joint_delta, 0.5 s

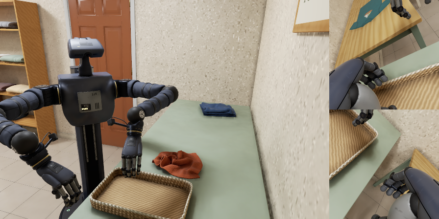R joints 91 36 -92 65 107 -56 -29, 683 -182 167, 0 -1 -100, 62 79 -1, 46, tips 15 16 124, 21 78 125, 4 78 126, -12 78 121, -28 80 109. L joints 94 30 -96 88 73 -54 36, 629 52 169, 0 0 -100, -87 50 0, 47, tips 15 -16 124, 21 -78 125, 4 -78 125, -12 -78 122, -28 -80 109. Torso joints 664. Base. Camera 1370 -171 691, -84 43 -33, 45 89 2

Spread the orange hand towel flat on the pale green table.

R500501500502499501501499t500500500i500500500m500500500r500500500l500500500 L500500500501499500501501t500501500i500500500m500500500l500500500 B506501681
